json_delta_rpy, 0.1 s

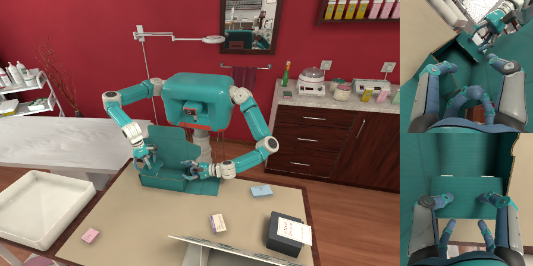R 504 -122 95, -4 17 -99, 79 -60 -13, 68, tips 0 -39 123, 39 0 123, 0 42 123, -39 0 123. L 481 86 86, 11 -97 -21, 3 -20 98, 24, tips 0 54 123, 30 0 121, 0 17 79, -36 0 123. Base. Camera 1163 422 817, -78 -29 -56, -32 95 -4

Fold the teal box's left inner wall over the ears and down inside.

{"right": {"position": {"x": -0.8, "y": 2.3, "z": -0.6}, "rotation": {"roll": 2.6, "pitch": 0.5, "yaw": -0.4}, "grip": 0.53}}
